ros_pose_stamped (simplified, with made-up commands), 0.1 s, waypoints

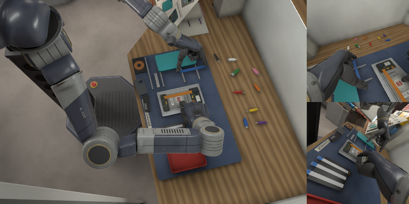R 451 -294 29, -1 9 -100, -12 99 9, 0, tips 33 78 95, 29 110 122, 5 40 64, -10 38 58, -22 37 54. L 482 -94 58, 8 -46 -88, -99 -17 0, 66, tips 15 8 124, 15 -102 125, 6 -44 75, -10 -40 66, -22 -39 60. Base. Camera 342 -577 920, -2 37 -93, 100 -5 -4
right_pose: {position: {x: 0.4508, y: -0.2937, z: 0.0286}, orientation: {x: 0.061, y: -0.997, z: -0.045, w: 0.005}}
right_gripper: {position: 0.0000}
right_thumb: {thumb_x: 0.0329, thumb_y: 0.0780, thumb_z: 0.0946}
right_index: {index_x: 0.0290, index_y: 0.1100, index_z: 0.1216}
right_middle: {middle_x: 0.0054, middle_y: 0.0402, middle_z: 0.0637}
right_ring: {ring_x: -0.0099, ring_y: 0.0380, ring_z: 0.0585}
right_little: {little_x: -0.0217, little_y: 0.0375, little_z: 0.0545}
left_pose: {position: {x: 0.4820, y: -0.0935, z: 0.0585}, orientation: {x: 0.743, y: -0.625, z: 0.184, w: 0.156}}
left_gripper: {position: 0.0657}
left_thumb: {thumb_x: 0.0153, thumb_y: 0.0080, thumb_z: 0.1241}
left_index: {index_x: 0.0151, index_y: -0.1018, index_z: 0.1250}
left_middle: {middle_x: 0.0062, middle_y: -0.0436, middle_z: 0.0746}
left_ring: {ring_x: -0.0100, ring_y: -0.0404, ring_z: 0.0656}
left_little: {little_x: -0.0216, little_y: -0.0391, little_z: 0.0598}
base: {forward: 0.0000, left: 0.0000, turn_left: 0.000}

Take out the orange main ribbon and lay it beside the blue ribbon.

right_pose: {position: {x: 0.4507, y: -0.2957, z: 0.0206}, orientation: {x: 0.061, y: -0.998, z: -0.027, w: 0.003}}
right_thumb: {thumb_x: 0.0329, thumb_y: 0.0780, thumb_z: 0.0953}
right_index: {index_x: 0.0287, index_y: 0.1003, index_z: 0.1246}
right_middle: {middle_x: 0.0053, middle_y: 0.0402, middle_z: 0.0642}
right_ring: {ring_x: -0.0100, ring_y: 0.0380, ring_z: 0.0583}
right_little: {little_x: -0.0217, little_y: 0.0369, little_z: 0.0560}
left_pose: {position: {x: 0.4451, y: -0.1513, z: 0.0541}, orientation: {x: 0.739, y: -0.630, z: 0.181, w: 0.158}}
left_gripper: {position: 0.0667}
left_thumb: {thumb_x: 0.0154, thumb_y: 0.0084, thumb_z: 0.1244}
left_index: {index_x: 0.0151, index_y: -0.1013, index_z: 0.1252}
left_middle: {middle_x: 0.0063, middle_y: -0.0436, middle_z: 0.0747}
left_ring: {ring_x: -0.0100, ring_y: -0.0401, ring_z: 0.0655}
left_little: {little_x: -0.0214, little_y: -0.0392, little_z: 0.0599}
base: {forward: -0.0003, left: -0.0001, turn_left: 0.000}
